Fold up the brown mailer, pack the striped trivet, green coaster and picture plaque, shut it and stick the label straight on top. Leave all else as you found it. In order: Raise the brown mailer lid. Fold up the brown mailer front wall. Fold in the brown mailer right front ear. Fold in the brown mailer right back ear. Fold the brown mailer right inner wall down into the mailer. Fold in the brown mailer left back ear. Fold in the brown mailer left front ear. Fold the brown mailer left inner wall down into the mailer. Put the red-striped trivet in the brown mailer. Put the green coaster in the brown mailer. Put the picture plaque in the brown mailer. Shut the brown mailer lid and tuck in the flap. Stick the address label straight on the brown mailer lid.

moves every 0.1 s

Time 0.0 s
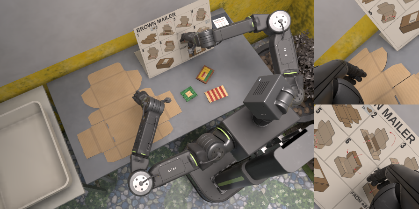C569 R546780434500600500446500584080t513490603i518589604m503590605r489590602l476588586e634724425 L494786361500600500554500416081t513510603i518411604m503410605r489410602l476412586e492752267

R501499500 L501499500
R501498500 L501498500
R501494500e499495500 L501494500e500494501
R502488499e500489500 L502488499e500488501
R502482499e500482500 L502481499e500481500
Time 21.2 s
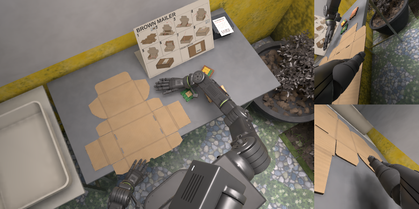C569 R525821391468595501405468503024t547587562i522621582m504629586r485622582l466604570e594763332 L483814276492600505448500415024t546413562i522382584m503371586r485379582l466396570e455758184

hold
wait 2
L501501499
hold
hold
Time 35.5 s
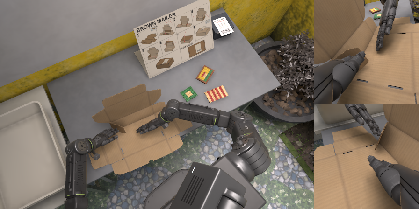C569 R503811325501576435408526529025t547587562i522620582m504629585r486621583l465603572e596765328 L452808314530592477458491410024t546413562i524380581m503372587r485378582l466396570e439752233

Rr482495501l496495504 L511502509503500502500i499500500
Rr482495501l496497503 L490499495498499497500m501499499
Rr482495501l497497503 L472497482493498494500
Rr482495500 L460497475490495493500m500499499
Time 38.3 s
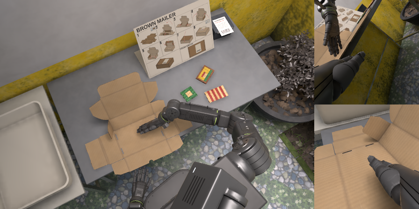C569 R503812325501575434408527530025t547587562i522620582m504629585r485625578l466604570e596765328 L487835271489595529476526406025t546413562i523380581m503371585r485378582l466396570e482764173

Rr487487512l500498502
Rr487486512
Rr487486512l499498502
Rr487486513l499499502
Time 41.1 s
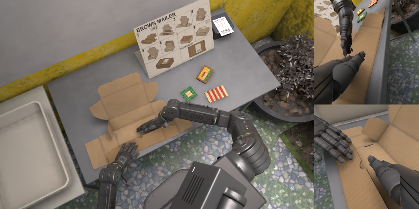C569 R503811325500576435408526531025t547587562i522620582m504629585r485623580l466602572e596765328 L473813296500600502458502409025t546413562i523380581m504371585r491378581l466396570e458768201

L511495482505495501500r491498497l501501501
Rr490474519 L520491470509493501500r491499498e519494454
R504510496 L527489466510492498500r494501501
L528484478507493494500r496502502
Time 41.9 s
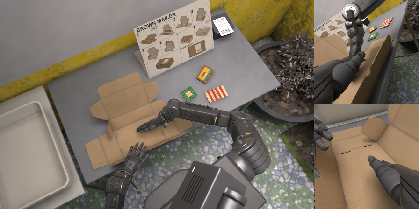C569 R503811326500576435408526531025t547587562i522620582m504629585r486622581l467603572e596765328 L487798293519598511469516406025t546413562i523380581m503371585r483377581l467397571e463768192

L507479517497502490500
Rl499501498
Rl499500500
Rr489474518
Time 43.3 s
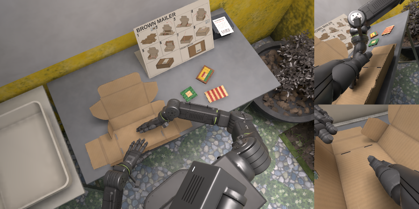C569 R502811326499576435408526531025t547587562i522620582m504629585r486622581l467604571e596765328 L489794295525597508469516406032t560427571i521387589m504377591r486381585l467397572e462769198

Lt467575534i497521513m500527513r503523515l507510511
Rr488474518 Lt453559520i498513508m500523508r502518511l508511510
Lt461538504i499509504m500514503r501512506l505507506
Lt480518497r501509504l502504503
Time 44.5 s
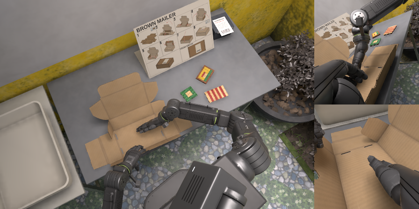C569 R502811326499576435408526531025t547587562i522620582m504629585r485622581l467604571e596765328 L489794296527596509474516405076t513506604i517420605m504417605r489416602l477416588e462770198

Rr487472519 L498500507496485490500t500489501i500512500m500513500r500511500
L498501507496483489500i500511500m500512500r500511500l500507503
L498501507496482489500t500496499i500511500m500512500r500511500l500510502
L499500507496482489500t500497498i500512500m500512500r500511500l500511501
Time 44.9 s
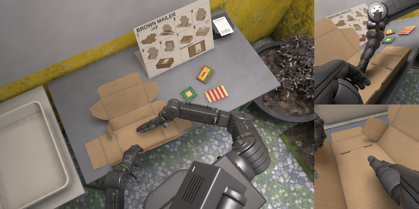C569 R502811326499576435408526531025t547587562i522620582m504629585r485622582l467604571e596765328 L489794298537593510493514401052t513496605i517433606m504431605r489429602l477425592e468772198

Rr487473518 L498500507496483489500t500493499i500505500m500510500r500512500l500512500
L498501507496483489500t500490500i500505500m500505500r500505500l500509500
L498503507496483489500t500488500m500503500r500505500l500505500e524509503
L499505507496483489500t500497500i500504499l500502500
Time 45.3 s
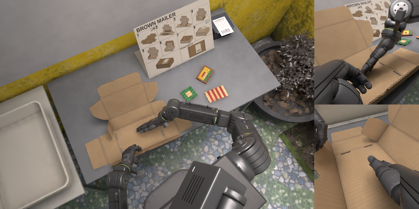C569 R502811326499576435408526531025t547587562i522620582m504629585r485622582l467604571e596765328 L488794301548586515519507402031t513485605i517441606m504441605r489439603l477438592e475775199

L498508508496483490500t501483497i500510498m500506499l500501500
Rr487473518 L497512509497485491500t500497500i500499500m499500500
L496516509498489494500t500489498i500503499m500502499
L497520507t499504501i500495501m500497501
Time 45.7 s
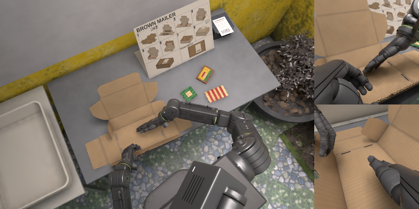C569 R503811326500576435408526530025t547587562i522620582m504629585r485622582l467604571e596765328 L488799304554582520535500406019t513475603i517445604m503443604r489441603l477439592e482778201

Rr487474517 L498521506
L498520505m500498501
L498514504t500502500
hold
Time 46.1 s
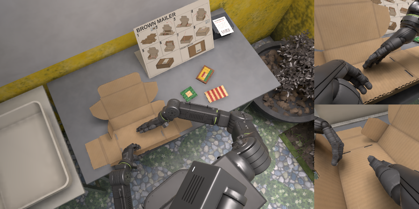C569 R502811326499576435408526531025t547587562i522620582m504629585r485622581l467604571e596765328 L487805306554582521536500407027t512480604i517441605m503441606r489441603l477439592e483778202

hold
Rr487473518
hold
Lt500498500i500503500m500503500r500504500l500503500
Lt500495500i500505500m500506500r500506500l500505500
Li500506500r500506500l500505500
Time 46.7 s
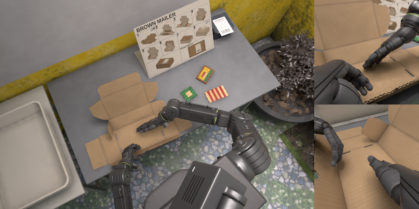C569 R502811326499576435408526530025t547587562i522620582m504629585r485622581l467604571e596765328 L487805306553582521536500407022t512478604i517444606m503444606r489444603l477442592e483778202

Lt500496500i500506500m500506500r500506500l500505500
Lt500497500i500506500m500506500r500506500l500505500
Lt500497500i500506500m500506500r500506500l500505500
Lt500501500i500506500m500506500r500506499l500505500
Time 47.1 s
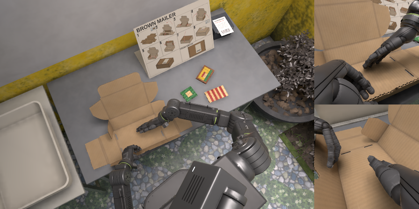C569 R502811326499576435408526530025t547587562i522620582m504629585r485622581l467604571e596765328 L487805306553582521536500407011t512475604i517451606m503451606r489452603l477448592e483778202

Rr486472518 Li500506500m500506500r500506499l500506500
Lt500498500i500503500m500501500r500506500l500507500
Lt501486497i500507497m500503498r500503500
Lt503470488i499515492m500507496r501504498l501505500
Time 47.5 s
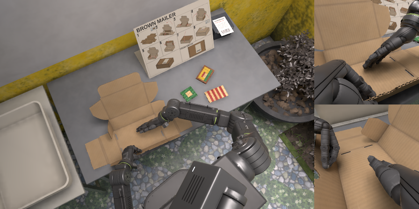C569 R502811326499576435408526530025t547587562i522620582m504629585r485622581l467604571e596765328 L487805306553582521536500407003t512474604i517459605m503456605r489457603l476456592e483778202

Lt506460476i498518488m501511494r501507497
Rr487472519 Lt506462475i499519487m501510494r502508496l501503499
Lt507462476i499521488m500512494l501504498
R504510495 Lm498511494r502509496
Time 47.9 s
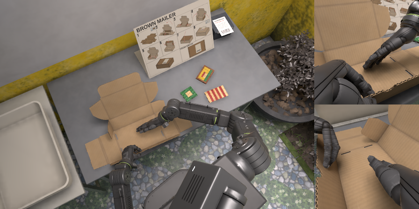C569 R502811326499576435408525530025t547587562i522620582m504629585r485622582l467604571e596765328 L487805307553582521536501407000t512469603i517460604m505457605r490456603l476457592e483778202

Rr487472518 Li498521487r501508496l501503499
R504507495 Lm500512493
R504494494 L500505499
R507480493495501493500 L499508500
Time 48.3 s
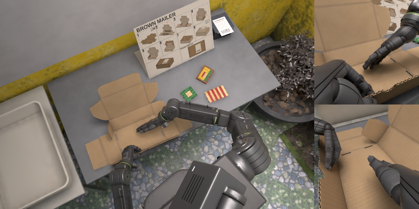C569 R503809325501575434408527530025t547587562i522620582m504629585r481614589l467604571e596765328 L487805307553582522536501407000t513470604i517461604m503458604r490457602l477458592e483778202

R517470494499503495500 L498510502i498520488r501506497
R530467496503505498500 L498511503
R544471498509506502500r505515492l500500499 L497511505t505461475i498519489m501510495r500504498
R555478499513507504500r510523486 L497510506
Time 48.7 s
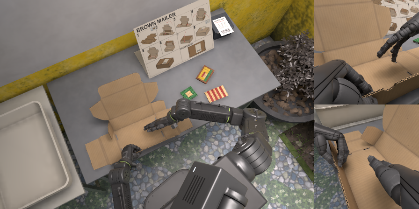C569 R514799324496580440411524538025t547587562i522620582m504629585r476605595l467603571e607760329 L486805308554582522536501407000t514470604i517461604m503459604r490459601l478460591e482778203

R563485498517507506500r510521486l500499500 L497510505
R566489496518506506500r506510491l500500501
R567494492518503505500r503505495l500500501
R565499488518499504500
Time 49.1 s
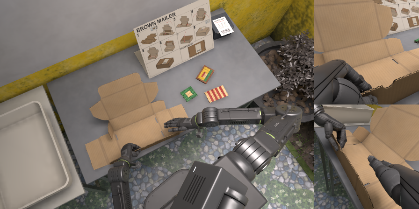C569 R538796323486591461413508549024t547587562i522620582m504629585r484621583l467603572e634740325 L485806309554582521536501407000t515468603i517459605m502459604r490459601l478460591e482778205

R558507480516491502500e531424506
R549515472514485499500e515446506
R534525468513485496500e511488490
R519532468514489495500e512525468
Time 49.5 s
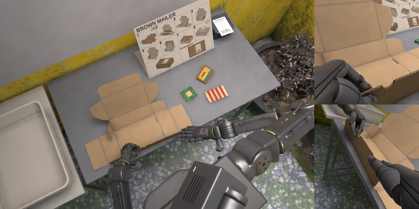C569 R555803314491597477407501537024t547587562i522620582m504629585r485621582l467603572e643721325 L485806309554582521536501407000t515468603i517459605m502459604r490459601l478460591e482778205

R500535474516497495500e510554448
R487532480516503496500
R485521488511505497500
R490510495
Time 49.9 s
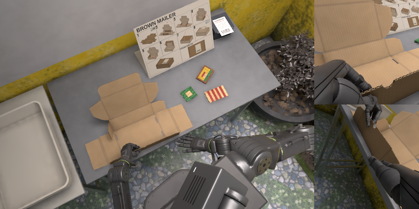C569 R552812308495600492408499539024t547587562i522620582m504629585r485621582l467603572e645740306 L485806309553582521536501407000t515468603i517459605m502459604r490459601l478460591e482778205

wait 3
R499500500
hold
hold
R498501501
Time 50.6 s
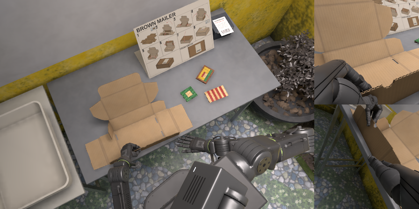C569 R552813308496600494408499539024t547587562i522620582m504629585r485621582l467603572e644742304 L485806309553582521536501407000t515468603i517459605m502459604r490459601l478460591e482778205

hold
hold
hold
R493499514497499500500
R486498528493499500500
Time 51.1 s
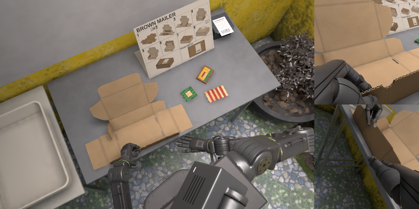C569 R551813309496600493408499539024t547587562i522620582m504629585r485621582l467603572e644742306 L485806309553582522536501407000t515468603i517459605m502459604r490459601l478460591e482778205

R480496537488498500500
R478494536483498500500
R476493531481497500500
R474492525480497500500m499500500
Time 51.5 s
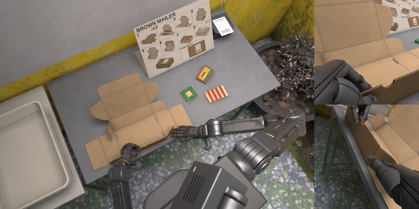C569 R544812321496597475407506536024t547587562i522620582m505628587r485621582l467603572e636740323 L485806309553582522536501407000t515468603i518459605m502459604r490459601l478460591e482778205

R471492518479497500500m498501499
R469492511479496500500m498502498
R467492502480494500500i500501499
R467492493481492499500
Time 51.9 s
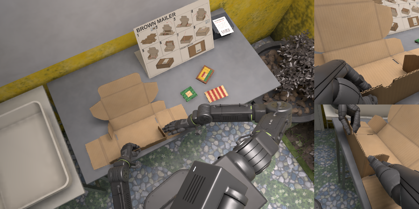C569 R534809325499587451405514528024t547587562i521619583m503629585r485621582l467603572e626744331 L485806309553582521536501407000t515468603i518459605m502459604r490459601l478460591e482778205

R470493481484491499500m501500500
R476495474488492498500i502501498
R485497478493494499500i502501498
R494499490i502501499
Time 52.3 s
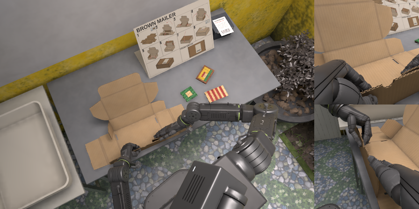C569 R526807317505578438403520516025t547587562i522621580m504629585r485621582l467603572e617752332 L485806309554582521536501407000t516468603i518459605m502459604r490459601l478460591e482778205

R506501508503502501500i502500500
R516503521508507502500
R524504523512509502500
R528505518514508502500i501499501
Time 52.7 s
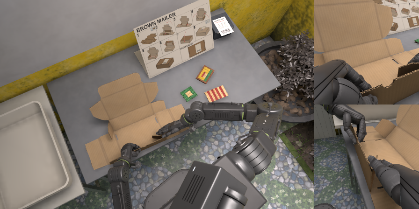C569 R530807322501582443404517523025t547587562i523621580m504629585r485621582l467603572e622748331 L485806309554582521536501407000t516468603i518459605m502459604r490459601l478460591e482778205

R531506511515506501500i500499501
R532505510514506501500
R531505523508506506500i499500501
R528504543501507511500
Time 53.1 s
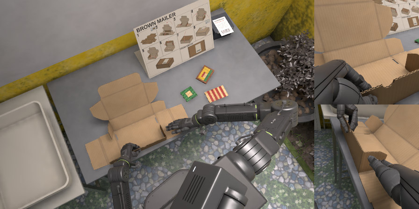C569 R541809328494590457406509533025t547587562i523621581m504629585r485621582l467603572e632737330 L485806309554582521536501407000t516468603i518459605m502459604r490459601l478460591e482778205

R524504560496508513500
R518503567494510513500
R504500565493512509500
R490496560492514505500
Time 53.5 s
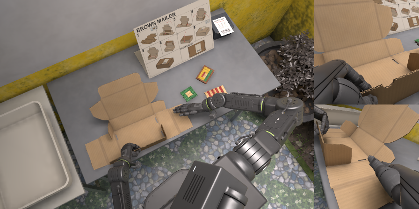C569 R548810350476585454410498543025t547587562i523621582m504629585r485621582l467603572e633735330 L485806309553582521536501407000t515468603i518459605m502459604r490459601l478460591e482778205

R474493553491514499500
R463491546490513494500
R457493539491510491500
R455497534492506491500
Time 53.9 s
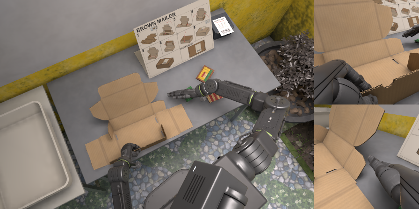C569 R538808367471580448418507557025t547587562i523621582m504629585r485621582l467603572e622742336 L485806309553582521536501407000t516468603i518459605m502459604r490459601l478460591e482778205

R457502529494501492500
R458507525496496493500
R459510522496493493500
R461510520497492493500
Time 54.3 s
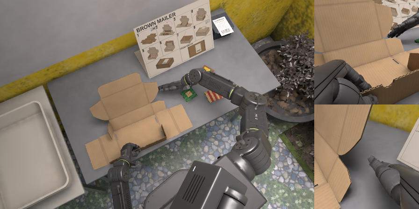C569 R525809376478578442418517555025t547587562i523621582m504629585r485621582l467603572e602749343 L485806309553582521536501407000t516468603i518459605m502459604r490459601l478460591e482778205

R472506513498494495500
hold
hold
L502509498
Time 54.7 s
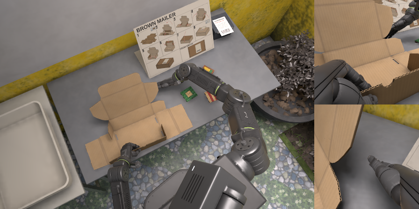C569 R517812381486577438416523549025t547587562i523621582m504629585r485621582l467603572e590749345 L485806310554582521536501407000t516468603i518459605m502459604r490459601l478460591e482778205

hold
hold
R506500491501499500500
R517500480501498500500
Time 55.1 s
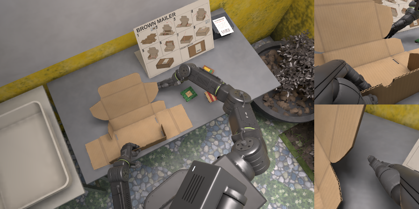C569 R517812380486578439416523548025t547587562i523621582m504629585r485621582l467603572e591749345 L485806310554582521536501407000t516468603i518459605m502459604r490459601l478460591e482778205

R524499469502497500500
R525498464502496501500e544493492
R522496461502494501500
R519495459502493501500
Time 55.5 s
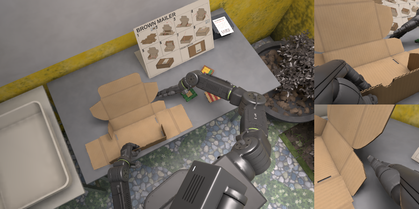C569 R526811369488580441413521545025t547587562i523621582m504629585r485621582l467603572e606747342 L485806310553582521536501407000t516467603i518458605m502459604r490459601l478460591e482778205

R515494457503492501500
R512493457504491501500
R506493459507488501500i500497503
R498493462509485501500i500497502
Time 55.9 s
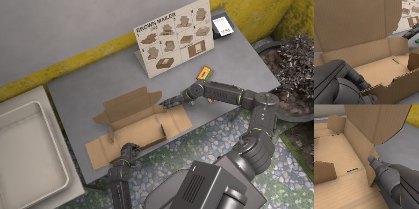C569 R530809354493583445409517537024t547587562i522620582m504629585r485621582l467603572e617743339 L485806310553582521536501407000t516467603i518458605m502459604r490459601l478460591e482778205

R484494469511486502500
R472496475512489503500i503502497
R462500481512495502500i504502498
R459503484512501501500i503502498
